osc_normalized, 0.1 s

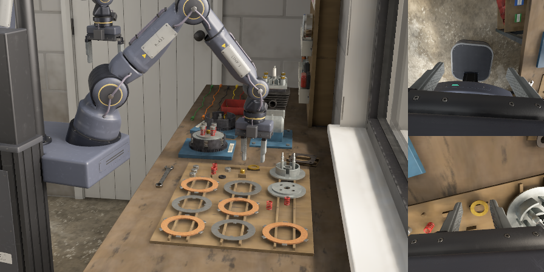R 251 -599 45, -1 0 -100, 3 -100 0, 48. L 377 -20 292, 0 0 -100, 0 -100 0, 110. Base. Camera -1390 -1011 668, 90 31 -31, 33 -94 0

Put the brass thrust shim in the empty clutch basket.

[-0.022, -0.012, -0.012, -0.003, -0.008, -0.007, 0.13, 0.000, 0.000, 0.000, 0.000, 0.000, 0.000, -1.00, 0.000, 0.000, 0.000]
